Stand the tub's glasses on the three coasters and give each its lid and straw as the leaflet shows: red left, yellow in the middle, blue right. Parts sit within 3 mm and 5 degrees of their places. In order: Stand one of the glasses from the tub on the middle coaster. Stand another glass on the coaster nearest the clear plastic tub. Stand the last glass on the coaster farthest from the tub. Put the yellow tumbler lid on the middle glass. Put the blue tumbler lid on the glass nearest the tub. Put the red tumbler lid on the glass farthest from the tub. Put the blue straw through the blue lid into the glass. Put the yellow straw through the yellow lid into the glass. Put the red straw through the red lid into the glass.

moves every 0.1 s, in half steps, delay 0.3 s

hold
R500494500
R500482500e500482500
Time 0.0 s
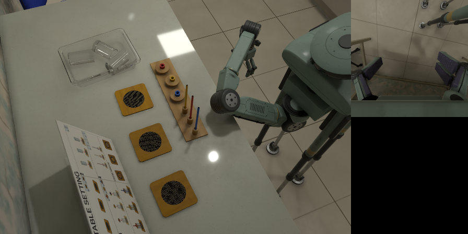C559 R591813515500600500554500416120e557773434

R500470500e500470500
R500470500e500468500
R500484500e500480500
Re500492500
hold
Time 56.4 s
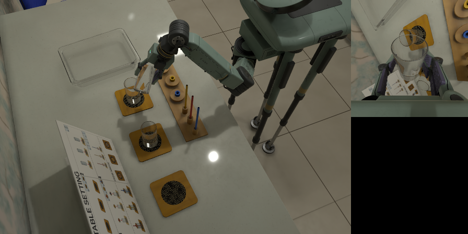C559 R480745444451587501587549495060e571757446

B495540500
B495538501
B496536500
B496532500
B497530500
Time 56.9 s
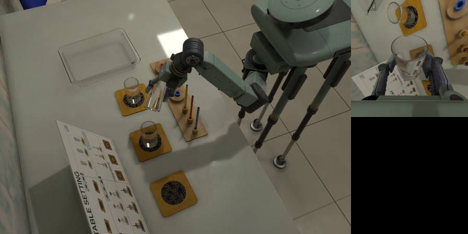C559 R490745424451587501587549496060e582757426

B497525500
B498521500
B498517500
B498513500
B499508500
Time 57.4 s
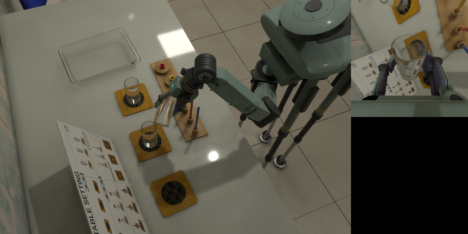C559 R499745408451587501587549496060e590757410

hold
hold
hold
hold
hold
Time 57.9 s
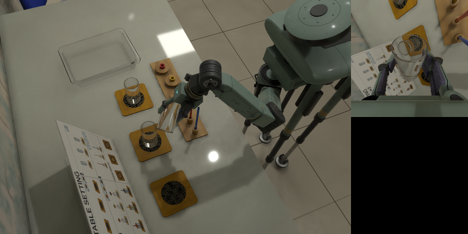C559 R501745403451587501587549496060e593757405

hold
hold
R504502492507494502500
R510504483516486505500
R513510471525482507500
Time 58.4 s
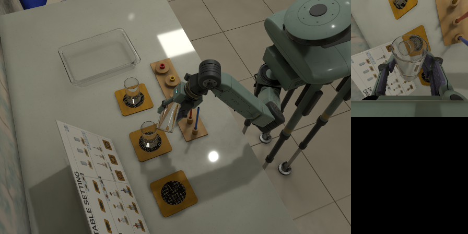C559 R501745403451587501587549496060e593757405

R514516465528480504500
R514522458528478504500
R514524455531478505500
R514524452529478506500
R510524450528476504500
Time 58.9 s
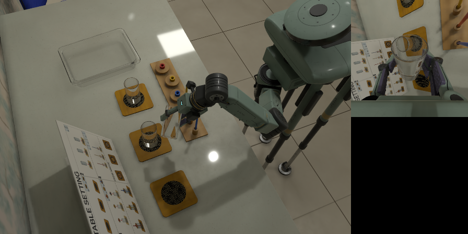C559 R504748397447584510584551517060e596762401

R509522448527476503500
R508522447527474503500
R506522448526474505500
R505522449525474504500
R504520448525472504500
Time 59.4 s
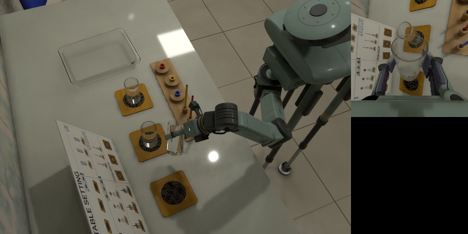C559 R507754383440578519575546548060e602770396

R502518449524472505500
R500518450523470508500
R500518453523470508500
R499518451520472507500
R497516452520472507500
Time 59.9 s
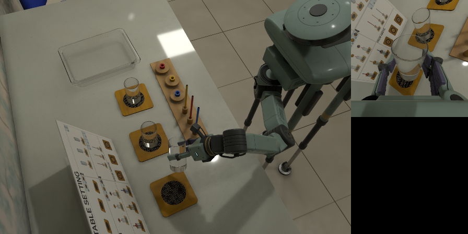C559 R508760370432570520557534575060e606777392

R495516456522470509500
R495516456521470512500
R495516459521472512500
R494518462521472512500
R494520468519474513500
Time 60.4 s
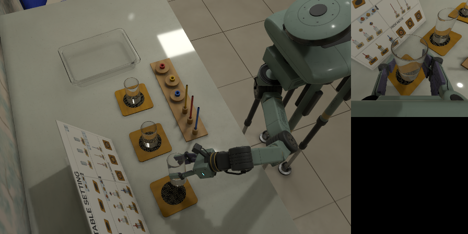C559 R507764357422561514532520593060e611784389

R494520475519476513500
R496524481517480510500
R496524488513486508500
R496514495508494504500
hold
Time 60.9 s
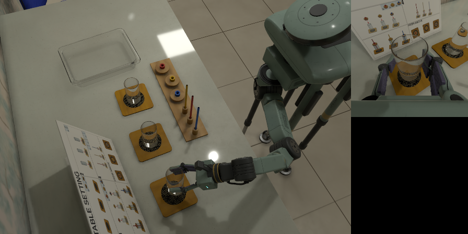C559 R506769348414550504507504600060e616793387

hold
hold
R500512500
R499524498500498500500
R499530498
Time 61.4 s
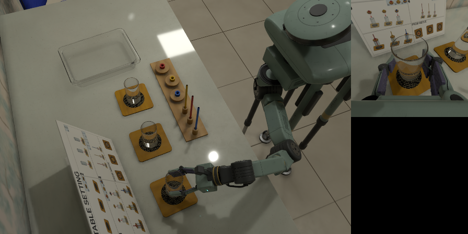C559 R505772347412548503503499600060e618797387

R500526500
R501520502
R502516499
R500510500
hold
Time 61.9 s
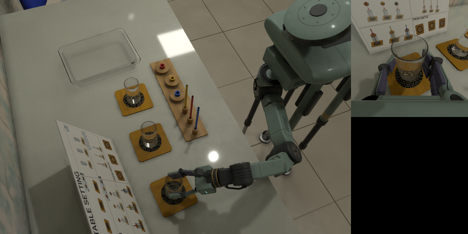C559 R505778347412548502502499600060e620801387

hold
hold
R500502500500500500521
hold
hold
hold
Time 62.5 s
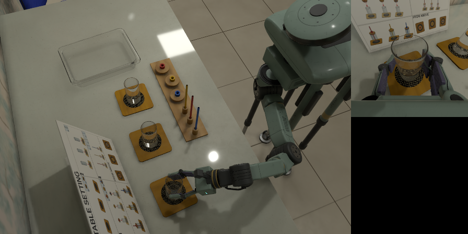C559 R505780347412548502502499600060e620803387

hold
hold
R509490498
R522476499
R536458501
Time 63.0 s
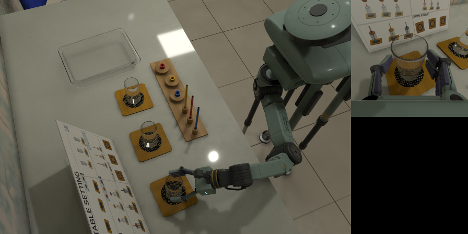C559 R505780347412548502502499600081e621803387

R544446502
R535440517501500494500
R516436543501500487500
R495436568501502482500
R482444583502502479500
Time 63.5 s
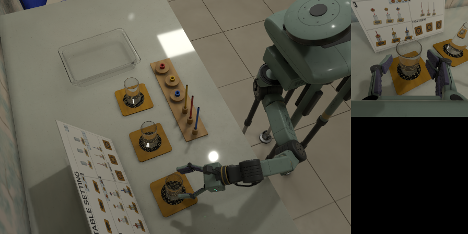C559 R513770347412548502502499600081e624799387

R475458591502500479500
R471464599500500480500
R472472600501500482500
R474478603501502482500e464452519
R474482603501502482460
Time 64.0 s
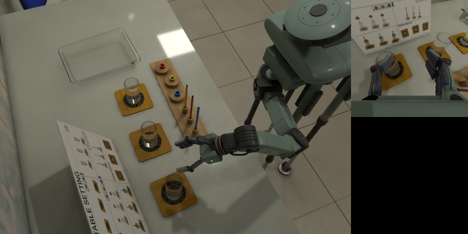C559 R510756368422562503502498600081e620781390

R474486606501500484460
R477492604501500484460e459468518
R481496609501502484500e447478516
R483500605501502484500e454478519
R485504608499502486500e457472522
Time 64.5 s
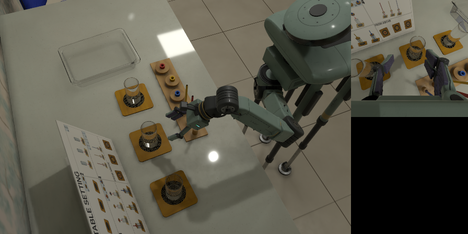C559 R503751395433574504502497600072e612768396

R488506605499500486500e447484519
R491512606499500486500e448488521
R494518606501502487500e458482524
R498520606499500488500e466478525
R502524608499500488500e455488523
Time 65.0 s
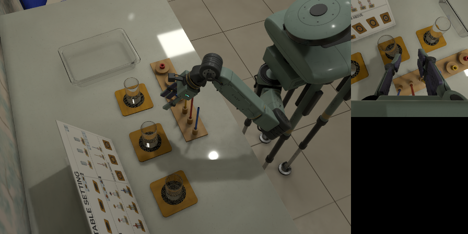C559 R499752424444582504502496600040e599762401

R504528604499502488500e447500522
R509536600499502488500e454498522
R515540601499500488500e463490524
R518544596497500490500e468490524
R519548583497500490500e454510519
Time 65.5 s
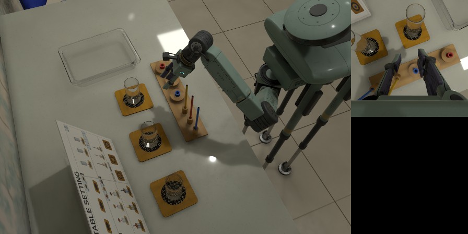C559 R498758451453588503502498600040e587758407

R520550567498500491500e455520510
R518552551500500493500
R514538529501500494500
R509518513
hold
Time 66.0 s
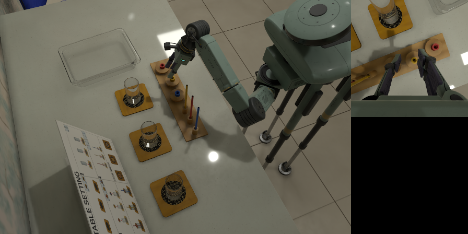C559 R503771474461592500501500600040e576759412

hold
hold
R498518501
R498534501498502501500
R498540501
R498536501
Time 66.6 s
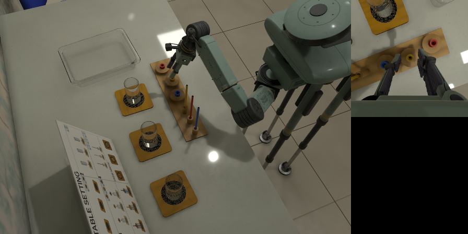C559 R505774476463593501501500600040e575760412

R498532501
R500526500
R500514500
hold
hold
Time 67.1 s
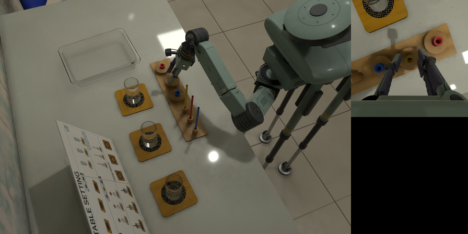C559 R504784477462593500502500600040e575764409

R500500500500500500460
hold
hold
hold
hold
hold
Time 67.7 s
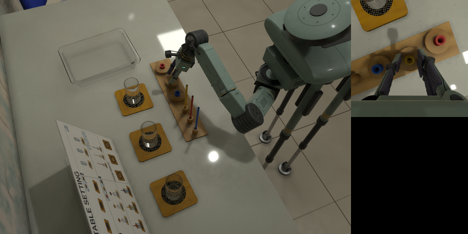C559 R504785477462592500502500600035e575764409

hold
hold
hold
hold
R499480498
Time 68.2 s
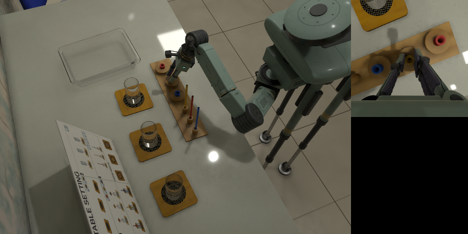C559 R504785477462592500502500600021e575764409

R498460494
R493442480500498500500
R486436463498496501500
R478436439498494501500
R475438422497492502500
R474448410497492502500e513494498
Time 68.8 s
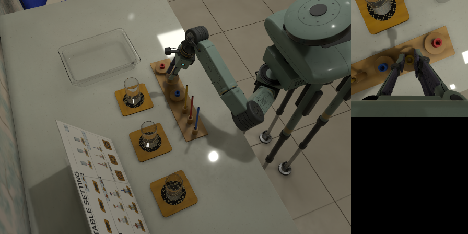C559 R504780476462593501502500600021e576761410

R477454405497492502500e512498496
R479464401497492502500
R482468401497492502500
R484470397498492501500
R487474398500494503500
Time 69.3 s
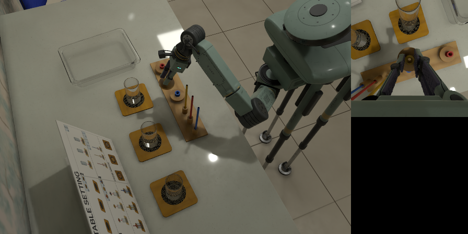C559 R497763454461592497495502600021e579759411

R490478396500494503500
R492480394500494503500
R494484400500494503500
R492488409501494502500
R488494422501494502500
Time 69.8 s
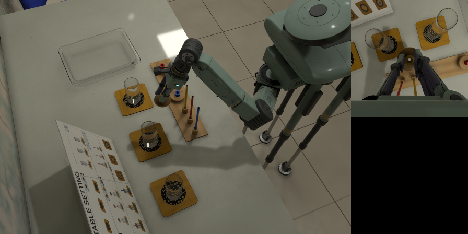C559 R494755427460592494489502599021e583758409

R483498440500494503500
R488500467500496503500
hold
hold
hold
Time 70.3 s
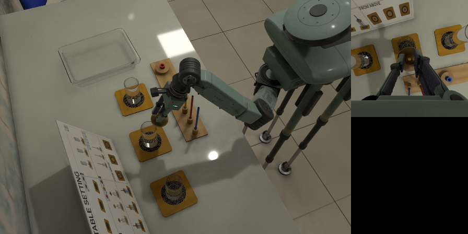C559 R491753404459591494484500599021e583758409

R500500500
hold
R489500498
R472502496500500497500
R461506494499500496500
R458510494499498496500
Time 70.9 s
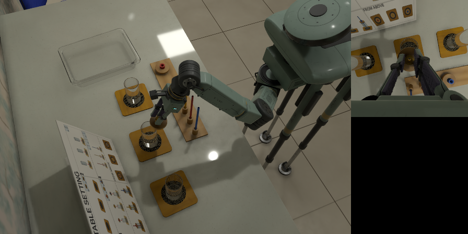C559 R491753403459591493484500599021e583758409

R468514494
R480518497499500498500
R492520499
R497518500
R500518500
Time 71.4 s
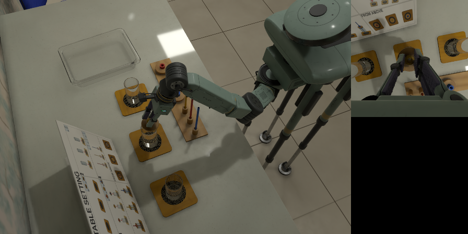C559 R483754401462592493483500599021e574757415

R500516500
R500510500
hold
hold
R500502500500500500514
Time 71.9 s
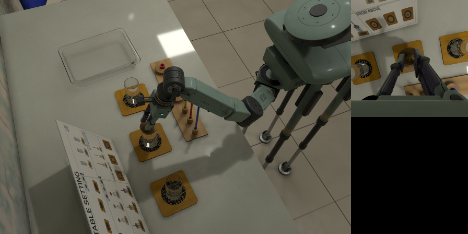C559 R481760401462592493483501599021e574760413

hold
hold
hold
hold
hold
